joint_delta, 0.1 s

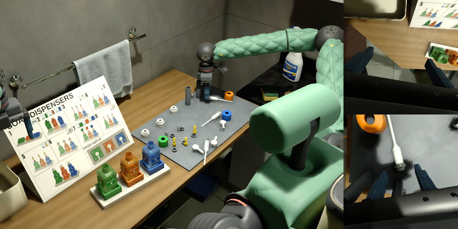R joints 122 52 -124 104 -73 82 2, 753 -339 869, -6 -6 -100, -68 73 0, 56. L joints 137 76 -106 105 -71 115 -149, 598 557 1137, 0 0 -100, 0 -100 0, 110. Torso joints 460. Camera -268 643 1776, 64 -48 -59, -60 -80 -1

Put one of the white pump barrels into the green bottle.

R496500499501497496503496
